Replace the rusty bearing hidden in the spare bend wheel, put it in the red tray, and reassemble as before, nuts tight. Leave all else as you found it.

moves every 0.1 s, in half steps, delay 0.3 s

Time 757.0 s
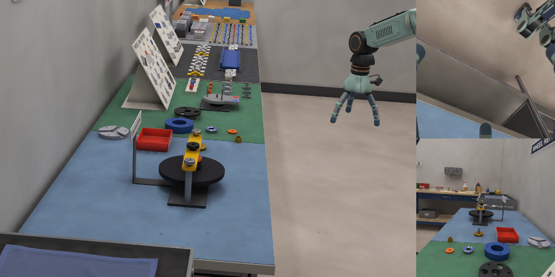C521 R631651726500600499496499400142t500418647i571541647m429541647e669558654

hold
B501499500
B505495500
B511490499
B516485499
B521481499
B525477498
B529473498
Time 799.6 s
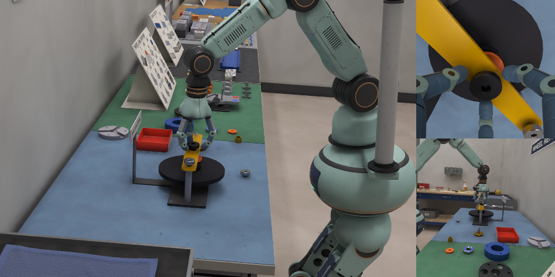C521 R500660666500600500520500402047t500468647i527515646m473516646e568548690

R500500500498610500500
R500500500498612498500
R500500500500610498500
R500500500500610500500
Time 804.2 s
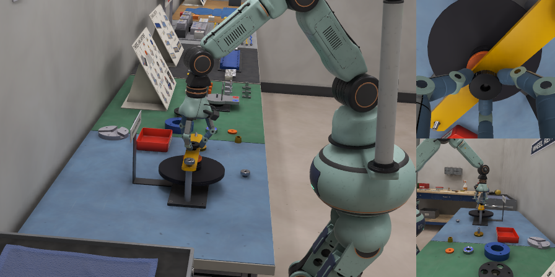C521 R500660666500600500403500474032t500476646i520512646m480512646e568548689

R500496502500392502500
R500496502502390500500
R500496502502392500500
R500496502502390500500
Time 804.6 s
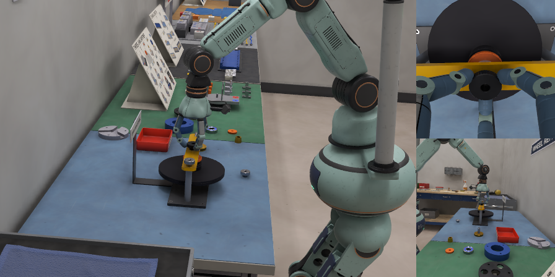C521 R500660666500600500452500412032t500476646i520512646m479512646e568548690

R500496502500392502500
R500498502500392502500m516491492
R500496502500392500500
R500496500502390500500
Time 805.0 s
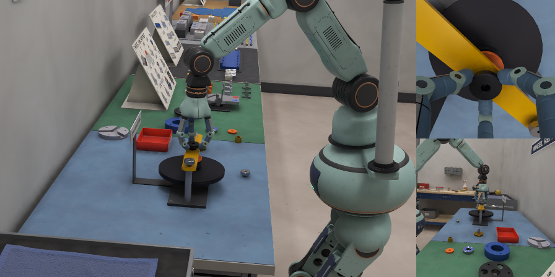C521 R500660666500600500531500405032t500476646i520512646m479512646e568548689

R500498500502390502500
R500496500500400502500t500509496i490492495m512494494
R500496502500452500500t500503499i497497499m504498499
R498498502500512500500t500499500i501501500m499501500
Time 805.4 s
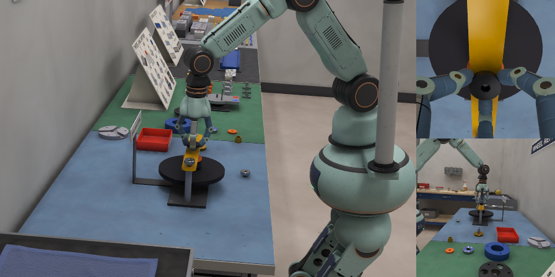C521 R500660666500600500590500457032t500476646i520512646m479512646e568548689

R498498500500564500500t500497500i503502500m497501500
R500498500500596500500t500495500i504503500m496501500
R500500500500610500500t500494500i506503500m494502500
R500500500498610500500t500496500m496502500
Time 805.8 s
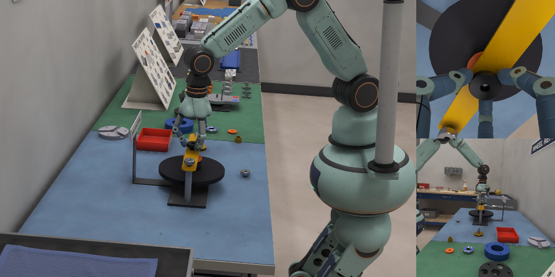C521 R500660666500600500600500492034t500475646i521512646m478513647e568548689

R500500500498612498500i503501500
R500500500500610498500
R500500500500610500500
R500500500500612500500
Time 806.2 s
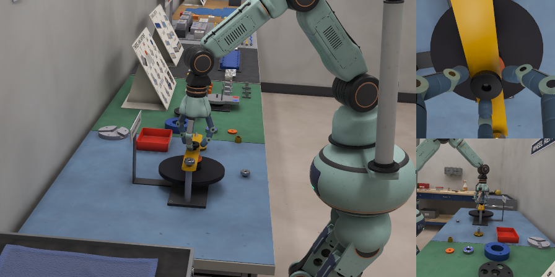C521 R499660666500600500566500425046t500469646i527515646m473515647e568548690

R502500500498610500500
R500500500498610500500
R500500500498610498500
R500500500500612498500
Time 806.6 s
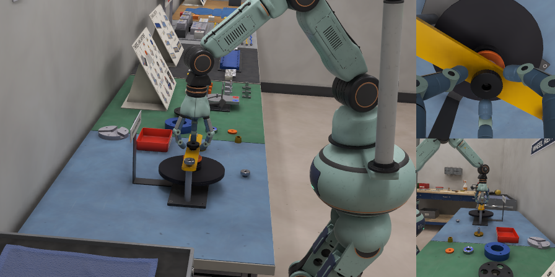C521 R500659666500600500489500401048t500468646i528516646m472516647e568548689

R500500500500610500500
R500500500500612500500
R500500500498610500500
R500500500498610500500
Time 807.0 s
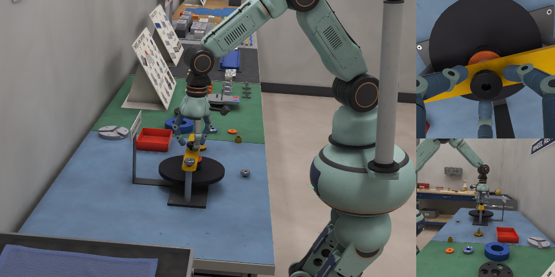C521 R500660666500600500419500441048t500468646i528516646m472516647e568548690

R500500500498612500500
R500500500500610498500
R500500500500612498500
R500500500500612500500
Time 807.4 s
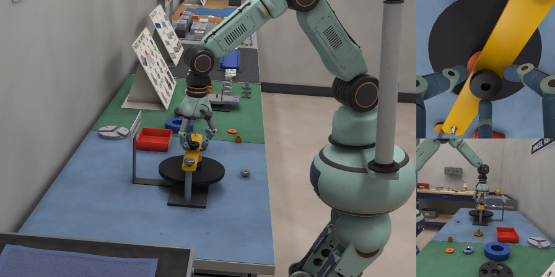C521 R500660666500600500402500520048t500468646i528516646m472516647e568548690

R500500500498610500500
R500500500498610500500t500504500i496498500m505498500
R500500500500610500500
R500500500500612500500t500504500i496498500m505498500
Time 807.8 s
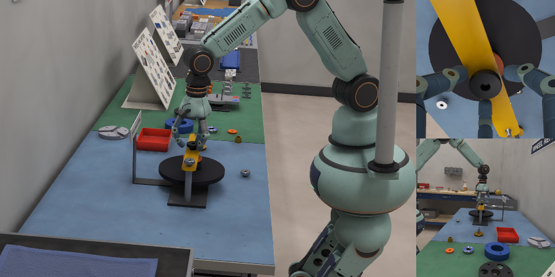C521 R500660666500600500449500586048t500468646i528516646m472516647e568548689

R500500500500610500500t500504501i496498500m505497500
R500500500500606500500t500504501i496498500
R500500500500580500500t500501500m503498499
R500500500500550500500t500506497i492496497m509494496
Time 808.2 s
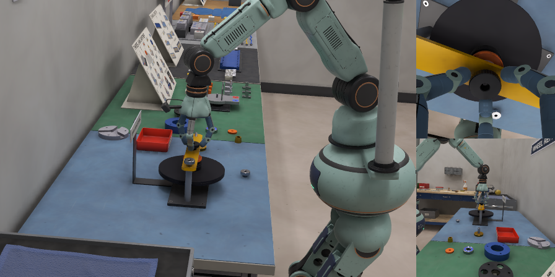C521 R500660666500600500530500595039t500472646i524514646m477514647e568548690

R500500500500524500500t500511495i487492494m514491493
Rt500509496i490494495m511492494
Rm510492495
Ri491495496
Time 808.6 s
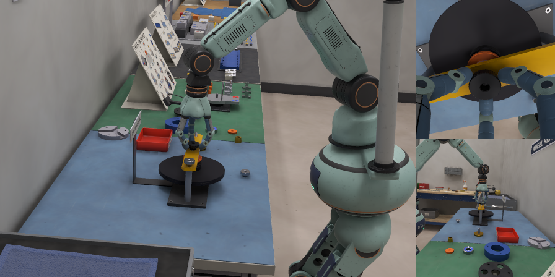C521 R500660666500600500579500562034t500474647i521512647m479513647e568548689

R498498500500492500500t500508497
R498498500500454500500
R500498500500414500500
R500498500500396500500t500509496i490493495m513493494
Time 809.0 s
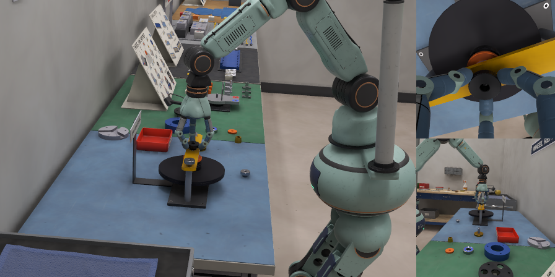C521 R500660666500600500580500560033t500475646i521512646m480513646e568548689

R500498500500394500500t500510496i489492494m514492493
R500498500500392500500t500512495i487491493m516492492
R500498500500392502500
R500498500500392502500i488490494
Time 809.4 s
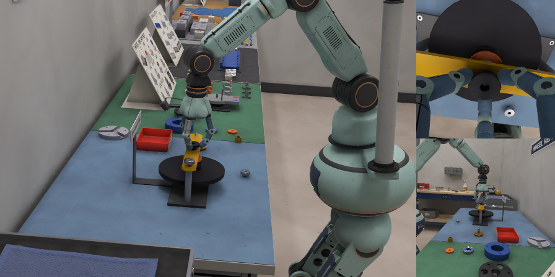C521 R500660666500600500530500595032t500475646i520513646m479511646e568548689

R500498500502392500500
R500498500502392500500
R502498500500390500500
R502498500500392500500
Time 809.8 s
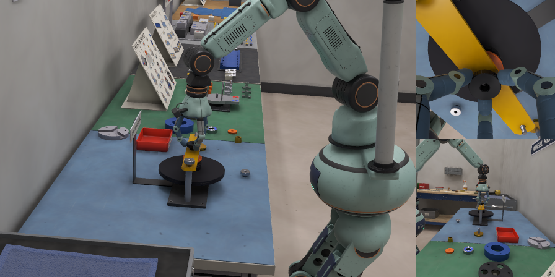C521 R499660666500600500451500587032t500475646i520512646m479511646e568548690

R500498502500392500500
R500498502502390500500
R502498502502392500500
R502498502500392500500
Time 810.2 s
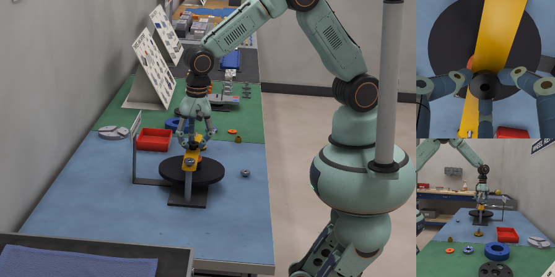C521 R499660666500600500403500525032t500475646i520512646m480512646e568548690

R500498502500392500500
R500498502502390502500
R502498502502390502500t500511496i486490493
R500498502500390500500
